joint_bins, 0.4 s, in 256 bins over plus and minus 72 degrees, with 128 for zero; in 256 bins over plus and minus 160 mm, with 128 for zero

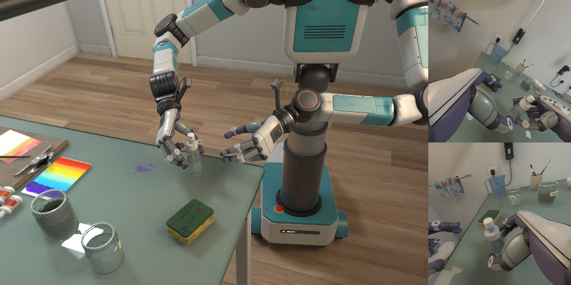R joints -32 53 23 120 66 -29 51, 434 -353 61, 36 68 -64, 88 -47 0, 50, tips 15 15 122, 24 81 123, 6 79 123, -9 31 78, -18 32 70. L joints 51 13 -83 106 -11 -42 139, 436 -258 101, -1 -94 -34, -100 1 0, 66, tips 15 -7 122, 24 -88 123, 6 -88 123, -8 -31 79, -18 -33 70. Torso joints 330. Camera 1131 -189 637, -79 -12 -60, -10 99 -5

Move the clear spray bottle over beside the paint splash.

128 128 128 128 128 128 128 111 128 131 128 128 126 128 128 123 128 128 128 128 128 128 128 128 128 128 128 128 128 128 181 128 128 128 128 128 128 128 128 128 128 128 128 128 128 128 128
